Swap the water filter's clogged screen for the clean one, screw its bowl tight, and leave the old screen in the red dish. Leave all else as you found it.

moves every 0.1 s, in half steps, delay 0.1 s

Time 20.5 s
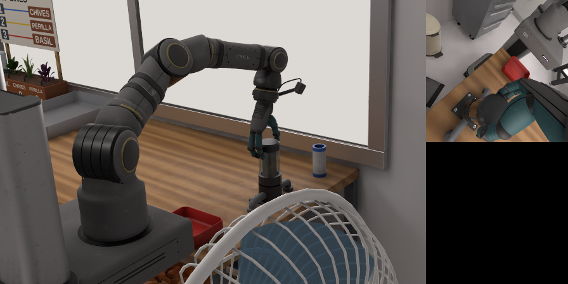C521 R523656628522594525436533431053t514507605i518573605m503573605e469589586

R505498497500368500500
R507498498501350498500t501536490i500472494m501484497
R507498498501344498500m501485497
R507498501501342498500t501534491i500474495
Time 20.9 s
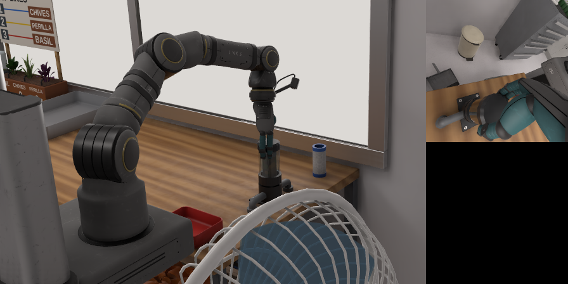C521 R523656628502594533492533406050t514509605i518572605m503571605e465585586

R507498501501340498500t501533492i499476496m501487498
R507498504502340501500t501530493i499479497m501488498
R505498504502340501500t500527495i499481498m501489499
R505498504502342501500t500525496i499483498m501490499
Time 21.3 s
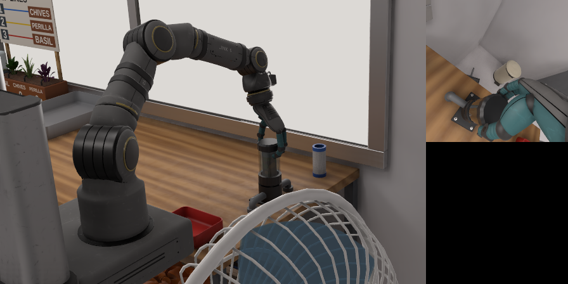C521 R523655628477594523566533433050t513508605i518571605m503571605e461577582

R503498505502342501500t500524496m501491499
R503498505502342501500t500523496i499484498
R500498506502342501500
R499498504502342501500t500525496i499482498
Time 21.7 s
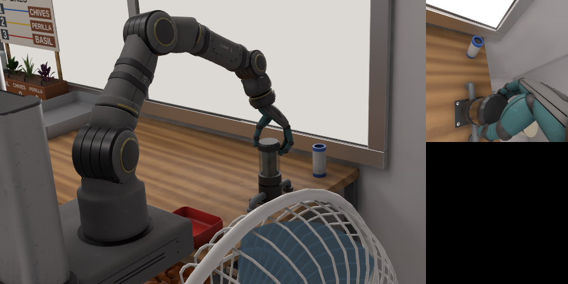C521 R523655628467594497594533505051t513508604i518571605m504571605e463571575

R499498504502342501500
R497498503500342503500t500526496m500490499
R497498503500342503500
R496498502500342503500
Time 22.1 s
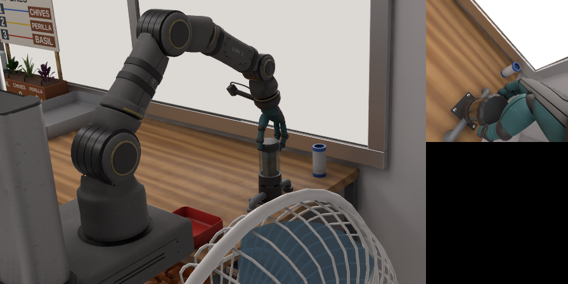C521 R523655628481594473558533574051t513508605i518571605m503571605e470568567

R497498500500342503500
R496498499500342503500t500527495i500481498m501490498
R497498497499342504500t500528495
R495498496497342503500
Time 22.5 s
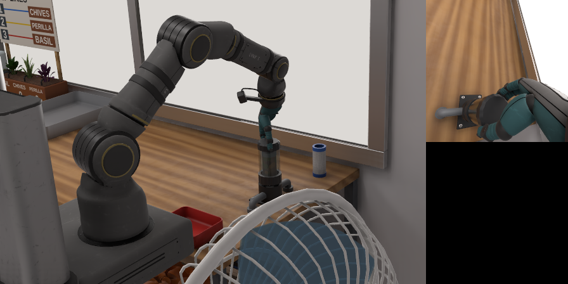C521 R523655628508594468482533593051t513507605i518571605m503570605e480573562

R497498495497342503500
R497498495499342502500
R498498493497342500500
R501498493497342500500
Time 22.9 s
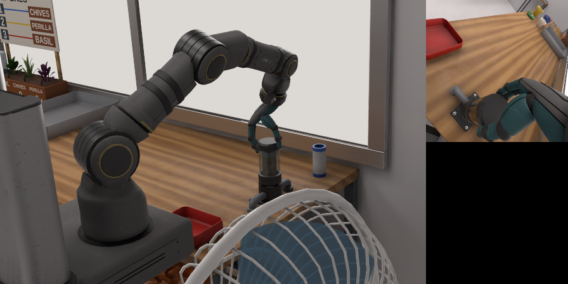C521 R523655628529594484419533548051t514508605i519571605m504571605e487581564

R501498493497342500500
R504498493498342499500
R504498493498342499500t500529494i498480497m500489498
R505498494498350499500
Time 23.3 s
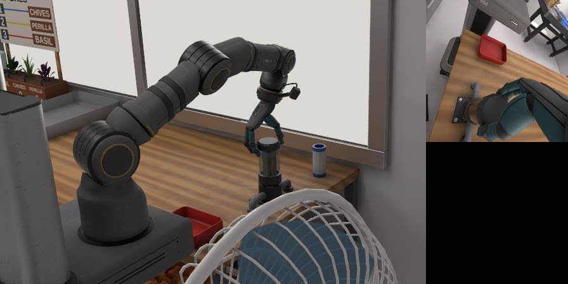C521 R523655628531594512410533470051t514508605i519571606m504571605e489588568

R504498495498390499500
R501498498498436499500
hold
R500498500500492497500t499528495m501489498
